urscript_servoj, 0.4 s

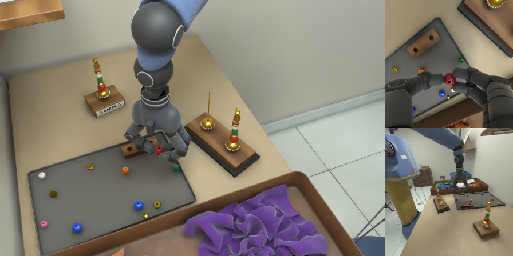R joints 104 37 -119 97 -68 7 -9, 811 -243 94, 2 0 -100, -93 37 -2, 15, tips 0 -20 159, 15 16 161, -15 17 160. Torso joints 705. Base. Camera 807 324 820, -9 -66 -75, -99 13 1
servoj([1.8092, 0.6376, -2.0683, 1.6880, -1.1847, 0.1243, -0.1561])
rq_move(230)
set_thumb([0.000, -0.020, 0.159])
set_index([0.015, 0.016, 0.161])
set_middle([-0.015, 0.017, 0.160])
set_torso([0.705])
set_base([0.000, 0.000, 0.0000])

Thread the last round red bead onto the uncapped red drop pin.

servoj([1.9004, 0.7929, -2.0672, 1.8732, -1.2547, 0.1292, -0.1991])
rq_move(255)
set_thumb([0.000, -0.018, 0.158])
set_index([0.015, 0.014, 0.160])
set_middle([-0.015, 0.016, 0.159])
set_base([0.000, 0.000, -0.0001])
